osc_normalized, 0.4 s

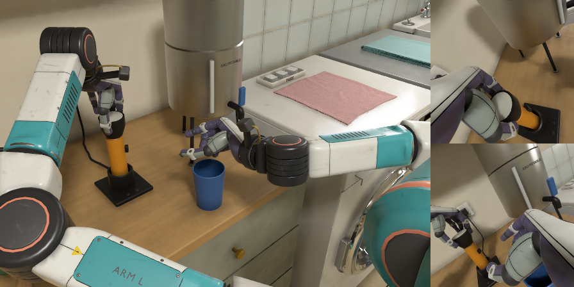R 485 369 169, 6 93 -36, 99 -2 11, 26, tips 15 17 122, 15 78 123, 7 37 87, -8 31 78, -18 32 70. L 545 541 180, -1 0 -100, -100 0 1, 49, tips 15 -14 122, 21 -78 123, 4 -78 123, -12 -71 120, -27 -72 108. Camera -166 275 581, 84 5 -53, 6 -100 0

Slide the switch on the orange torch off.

[0.000, 0.000, 0.000, 0.000, 0.000, 0.000, 0.45, 0.000, 0.000, 0.000, 0.000, 0.000, 0.000, 0.000, 0.000, 0.000, 0.000, 0.000, 0.000, 0.000, 0.000, 0.000, -0.002, 0.003, -0.034, 0.000, 0.000, 0.000, 0.26, 0.000, 0.000, 0.000, 0.000, 0.000, 0.000, 0.000, 0.000, 0.000, 0.000, 0.000, 0.000, 0.000, 0.000, 0.000]
